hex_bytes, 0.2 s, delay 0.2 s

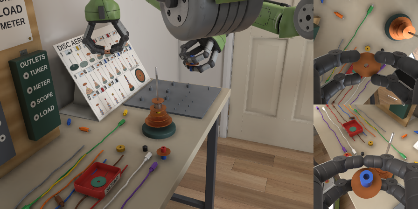R 79 296 862, -69 56 -45, -54 0 84, 0, tips 18 -9 130, 18 4 130, -18 14 131, -18 -13 131. L -149 240 834, 0 100 0, 99 0 11, 18, tips 18 18 131, 18 -15 131, -18 -14 131, -18 15 130. Base. Camera 520, -2 44 90, 100 4 0

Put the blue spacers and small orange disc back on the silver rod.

9418DE8FE7807F0856FFF800800800800800800800800800800800800800800800800800800FAC800800800800800800800800800800800800800800800
